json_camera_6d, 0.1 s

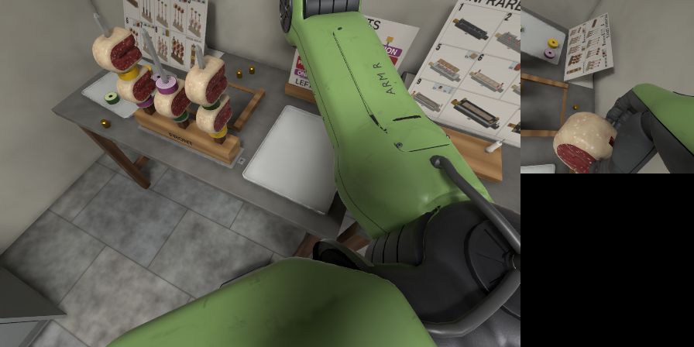R 22 -457 453, 25 52 82, -50 -65 57, 47, tips 15 15 124, 21 78 125, 3 77 125, -12 77 121. Base. Camera 654, 0 -50 -87
{"arm": {"position": [0.022, -0.457, 0.453], "rotation": [-0.830, 0.548, -0.100, -0.499, -0.652, 0.570], "gripper": 0.047, "thumb": [0.015, 0.015, 0.124], "index": [0.021, 0.078, 0.125], "middle": [0.003, 0.077, 0.125], "ring": [-0.012, 0.077, 0.121]}, "base": [0.000, 0.000, 0.000]}

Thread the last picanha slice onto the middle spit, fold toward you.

{"arm": {"position": [-0.040, -0.447, 0.447], "rotation": [-0.776, 0.616, -0.133, -0.578, -0.612, 0.539], "gripper": 0.033, "thumb": [0.015, 0.027, 0.123], "index": [0.021, 0.070, 0.124], "middle": [0.003, 0.072, 0.124], "ring": [-0.012, 0.076, 0.122]}, "base": [0.000, 0.000, 0.000]}
